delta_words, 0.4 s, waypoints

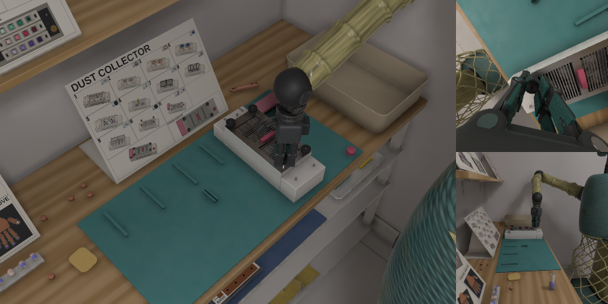R 139 991 839, 0 100 0, 1 0 100, 21. Base. Camera 1124, 0 76 65, 100 0 0

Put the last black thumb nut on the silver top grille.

R right 1 down 6 ccw 1 close 21 B500500500
